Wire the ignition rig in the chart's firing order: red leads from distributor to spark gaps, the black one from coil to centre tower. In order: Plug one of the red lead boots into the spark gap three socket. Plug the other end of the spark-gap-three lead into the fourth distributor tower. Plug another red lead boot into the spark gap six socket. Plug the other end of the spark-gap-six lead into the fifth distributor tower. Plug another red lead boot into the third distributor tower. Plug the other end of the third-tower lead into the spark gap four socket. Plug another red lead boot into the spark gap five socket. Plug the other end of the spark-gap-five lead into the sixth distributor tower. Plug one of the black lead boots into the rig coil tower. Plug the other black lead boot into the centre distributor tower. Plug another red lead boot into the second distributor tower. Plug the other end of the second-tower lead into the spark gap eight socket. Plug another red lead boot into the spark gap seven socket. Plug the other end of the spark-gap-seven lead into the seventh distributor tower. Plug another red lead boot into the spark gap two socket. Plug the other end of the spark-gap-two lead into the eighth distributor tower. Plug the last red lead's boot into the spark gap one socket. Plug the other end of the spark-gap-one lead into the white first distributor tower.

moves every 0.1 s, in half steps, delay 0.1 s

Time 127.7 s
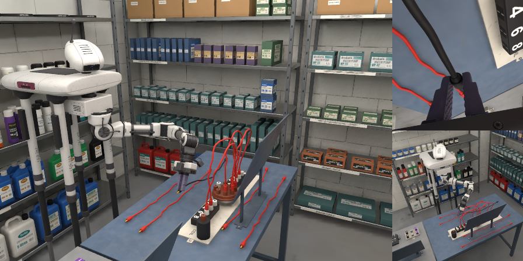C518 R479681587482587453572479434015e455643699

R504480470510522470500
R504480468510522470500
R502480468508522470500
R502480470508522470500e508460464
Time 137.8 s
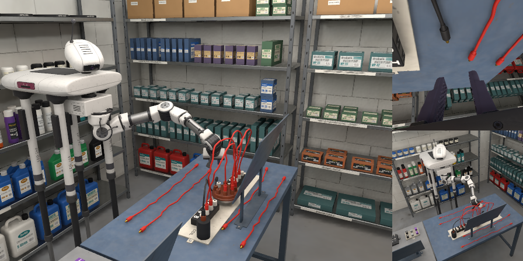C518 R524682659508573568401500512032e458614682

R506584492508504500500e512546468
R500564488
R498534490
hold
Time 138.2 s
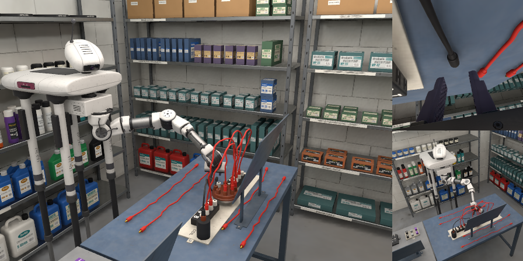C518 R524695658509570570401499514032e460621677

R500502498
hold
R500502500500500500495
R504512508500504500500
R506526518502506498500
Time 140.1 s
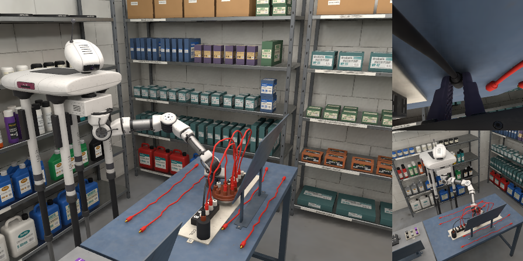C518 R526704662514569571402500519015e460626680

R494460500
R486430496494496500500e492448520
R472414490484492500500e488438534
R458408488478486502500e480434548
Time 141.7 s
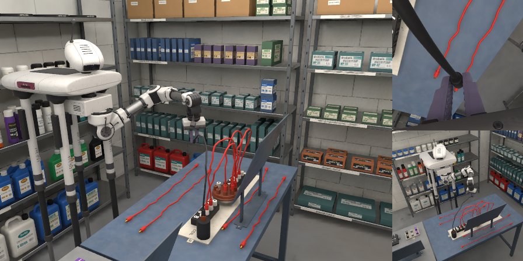C518 R494641647501599510403503478015e438593714

R488476474468480492500e492534538
R494486474470480490500e490530536
R498490474470480490500
R502496472470478488500
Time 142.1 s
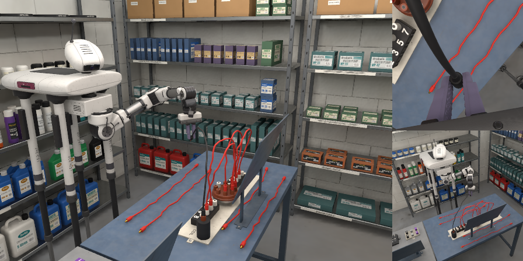C518 R492636642508599488407503463015e436600722

R506502472472478488500
R512510470472478488500
R516514468474478486500
R520518466476476484500e492522518
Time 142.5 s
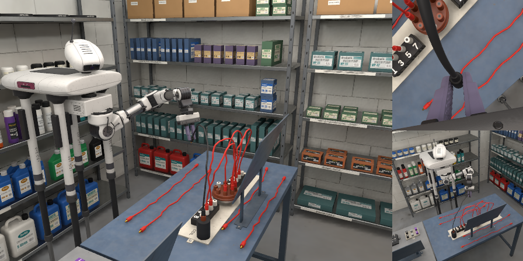C518 R494637635521593471415502447015e434605727

R526524462476474484500e496518512
R534534460478474486500e506520502
R542544456480472484500e514522494
R550554452482470484500e524522480
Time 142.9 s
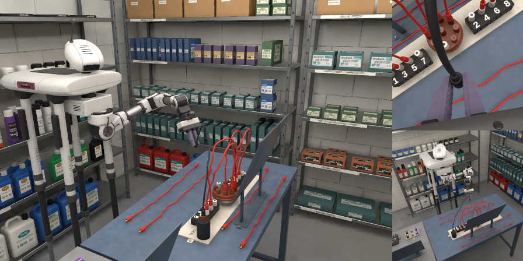C518 R500643627538584462427502432015e435609727

R556562450484470484500e530522472
R562566450486470484500
R566566448488472484500
R570564448490476488500
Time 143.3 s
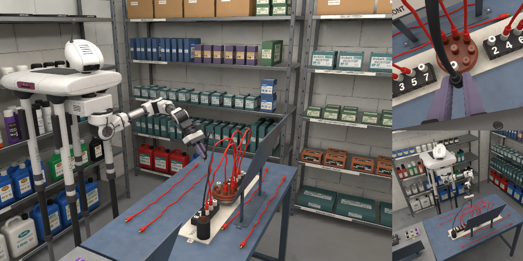C518 R513656617555575463444501417015e443616719

R574560450494482490500e544540438
R572550456e538532438
R564540464e530530446
R546536476e520526462
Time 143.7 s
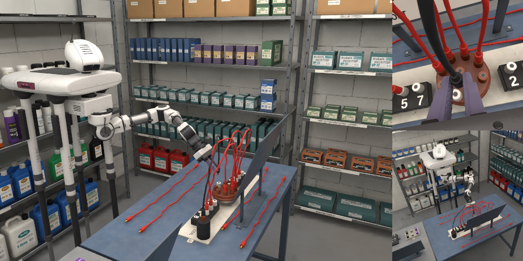C518 R528668607563570466453500412015e452624707

R528534486e512522476
R514520494e504512492
Re502502496
hold
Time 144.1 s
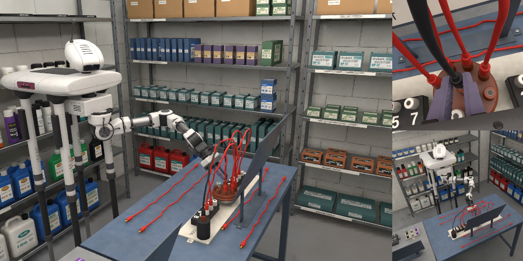C518 R533673604563570466453500412015e453627704

hold
hold
hold
R498510500496500498500
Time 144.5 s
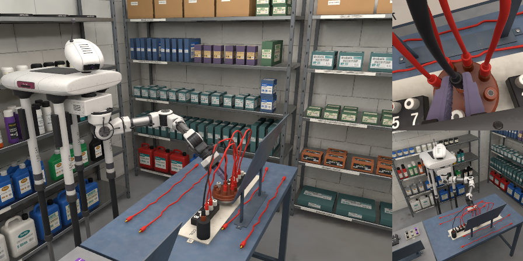C518 R533673604563570467453500412015e453626704

R498518500494500496500
R500520500
R500514498
R496510500
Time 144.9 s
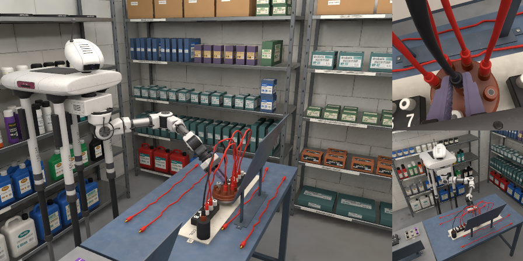C518 R533677604564568465453499412015e453630705

R496506502
R500506500
R502508498
R502508500
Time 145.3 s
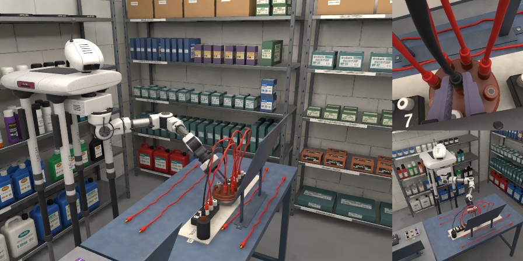C518 R533678604564568465453499412015e453631705

R500510500
hold
hold
hold
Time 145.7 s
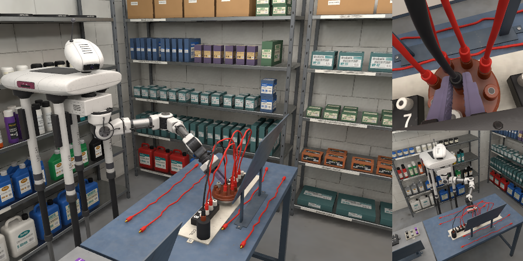C518 R533678604565568465453499412015e453631705

hold
R500514500498500500500
R498524500498500498500e500510500
R500526500502500502500
R500528498506500510500
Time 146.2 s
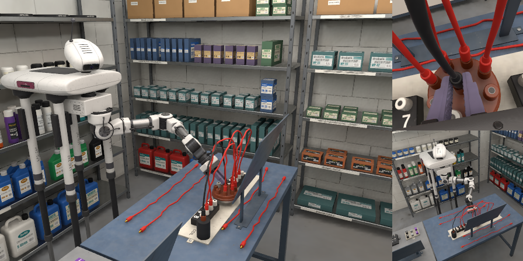C518 R533679604566565464453499412015e453632706

R502528498508498514500
R502526498508498514500
R502520500506500514500
R502518498506500512500
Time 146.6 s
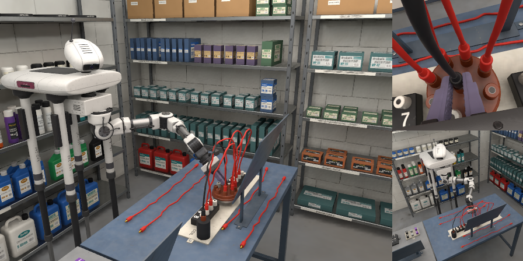C518 R533680604562571467453499412015e454630703

R502512498
R500508500502500504500
R500502500498500498500
R498498500498500496500
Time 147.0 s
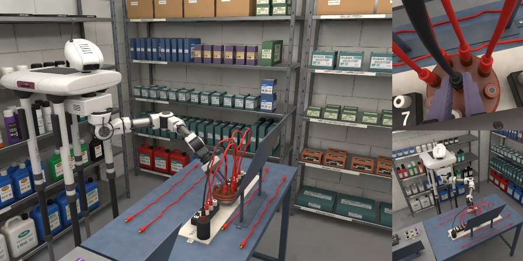C518 R533680604560573467453499412015e454629702

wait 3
R500500500
R500504500500500500512
hold
hold
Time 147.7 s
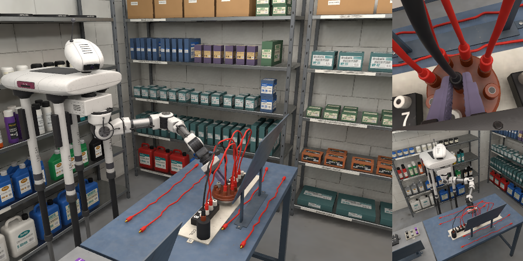C518 R533680604562571467453499412015e454630703

hold
hold
hold
R496496502
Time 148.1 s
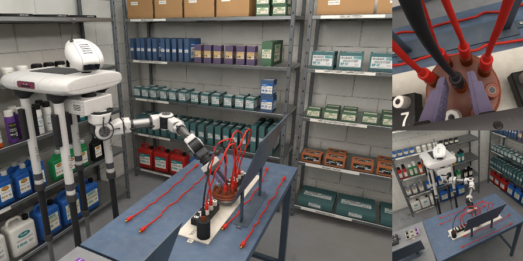C518 R533681604561572467453499412027e454630703

R484480508e494484514
R470464518e486470530
R448456534500502500500e476466548
R432460548504504504505e468464558
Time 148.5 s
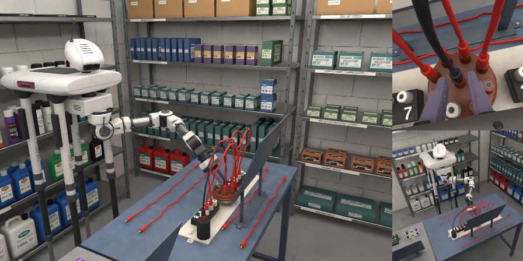C518 R530677606562571467453499412027e452627706

R442472554512514510500e468462552
R464486554518522514500e474462536
R482494550522526518500
R492496546522528518500
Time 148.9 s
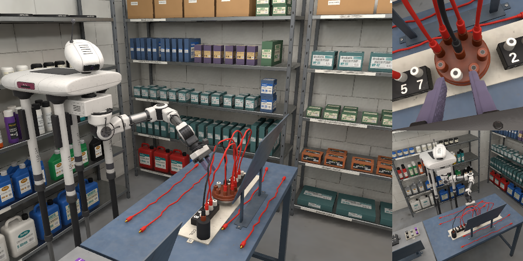C518 R518670616554577467445503416032e445619717

R496498544522528518500
R498498544522528518500
R500498544524526518500
R502498544524526518500
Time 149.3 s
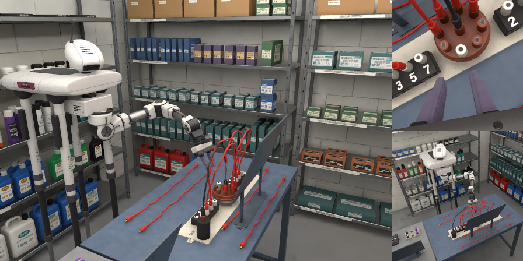C518 R516670627535590472427507432032e444615718

R500500542524526518500
R500500544524528516500e508486482
R500502546524528514500e506480482
R500502548526526512500e506488484
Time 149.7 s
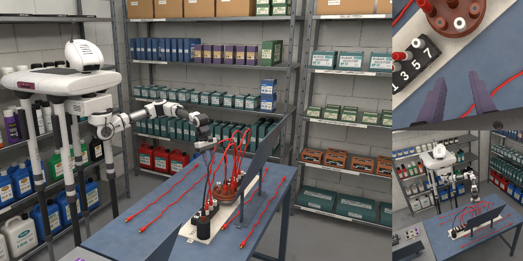C518 R516669637518597483414507449032e446612714

R502504550526526512500e508490482
R502506550526526510500
R502508550528526508500
R500508550528526506500
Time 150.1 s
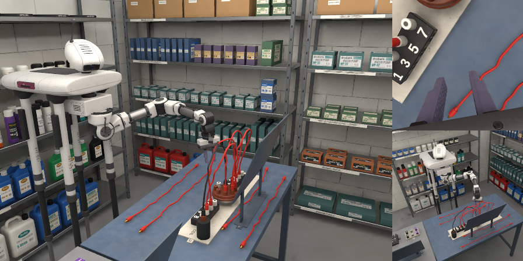C518 R516670646509600497406507466032e447611712

R502508552528526506500
R502512552530526504500
R502514550530528502500e498482492
R500514550528528502500
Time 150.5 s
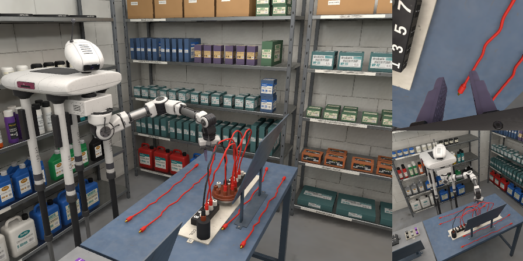C518 R516673658506598519401508490032e447608709

R500514552528526500500
R502516552528526498500
R502516550530526498500
R502518550528526496500e492484504
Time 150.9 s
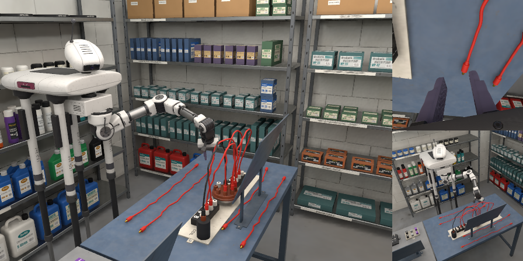C518 R516676668510593535401507509032e446606710

R502518550528526496500
R502518552528528496500
R502520548528528496500
R502526544528526496500e496520520
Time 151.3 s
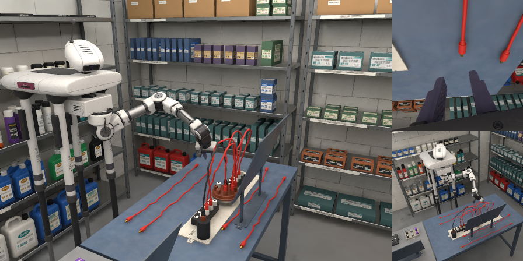C518 R517679679521583551405505530032e444603712

R498542534526524496500e502534518
R492558522522520498500e506528506
R490560502512512498500
R490552488504504500500
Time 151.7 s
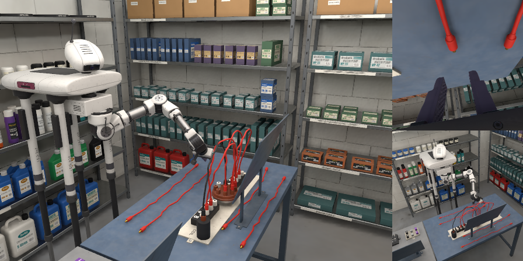C518 R516690686533571562412499548032e445610714

R494532490
hold
hold
hold
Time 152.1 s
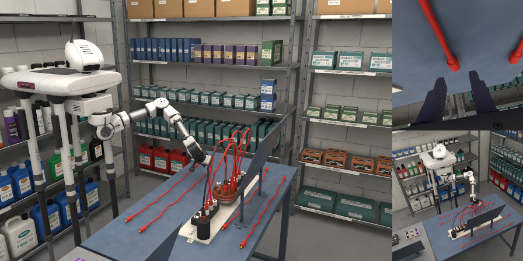C518 R515695685534571562413499549032e446612713

R506514506500498500495
R512526514
R512532514500498500500
R510530514500498498500
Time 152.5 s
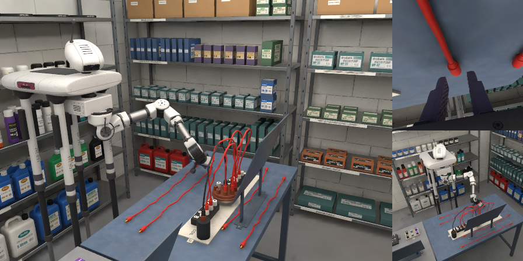C518 R516699687533571563412499548027e447614713

R506528508
R502522504
R500512500
hold
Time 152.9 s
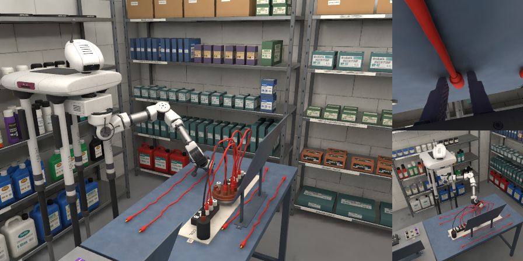C518 R517704688533570563412500547027e448618713

hold
R500506500500500502473
hold
hold
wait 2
